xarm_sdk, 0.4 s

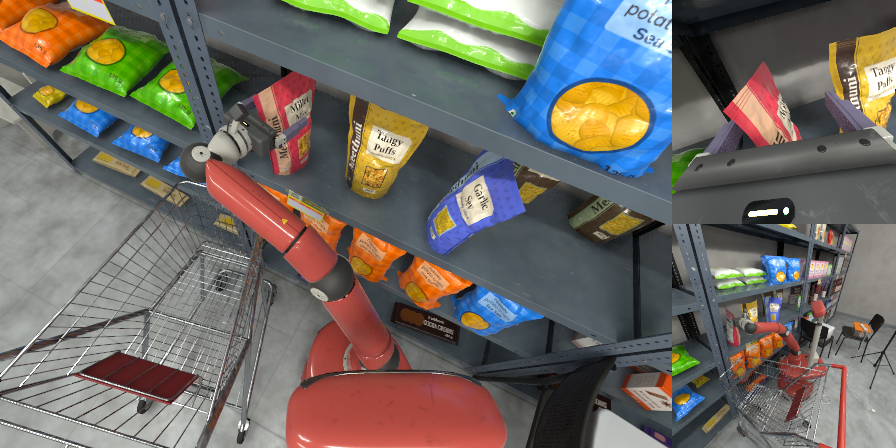R 601 120 1078, 52 -86 -4, -86 -52 0, 108. Camera 43 245 1594, 42 -24 -87, -33 -94 10
arm.set_servo_cartesian([601.5, 119.7, 1077.8, -174.1, -87.8, -64.8])
arm.set_gripper_position(836)

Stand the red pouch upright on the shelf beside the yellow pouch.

arm.set_servo_cartesian([574.1, 171.0, 1077.5, -174.4, -87.8, -64.6])
